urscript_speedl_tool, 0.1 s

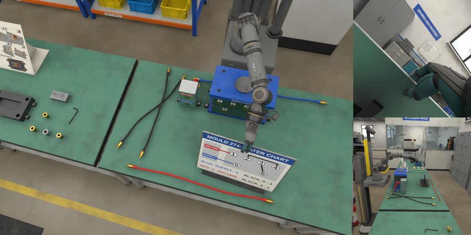R 208 1001 301, -17 90 -40, -35 -43 -83, 9, tips 12 26 105, 19 46 105, 3 48 105. Base. Camera 1268, -6 91 41, 100 7 0

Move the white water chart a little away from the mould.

speedl(in_tool([0.000, 0.000, 0.000, 0.00, 0.00, 0.00]), a=5)
rq_move(183)
set_thumb([0.000, -0.033, -0.001])
set_index([-0.010, 0.020, 0.000])
set_middle([0.000, 0.020, 0.000])
set_base([0.000, 0.000, 0.00])
